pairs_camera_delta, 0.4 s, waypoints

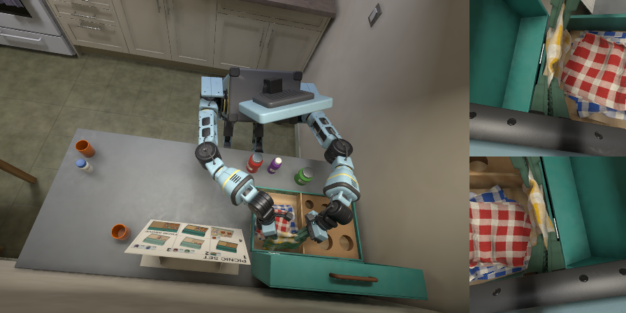R 163 323 932, 34 74 58, -2 62 -78, 3. L 259 334 942, -61 62 50, 2 -62 79, 3. Base. Camera 1111, 13 -43 -90

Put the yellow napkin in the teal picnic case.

R: position x=-4 y=-37 z=+99 rotation rx=+8.7 ry=+1.0 rz=+0.9 grip=-1 | L: position x=-4 y=-39 z=+98 rotation rx=+8.7 ry=+0.6 rz=+0.7 grip=-2 | base forward=+0 left=+0 turn_left=+0.0
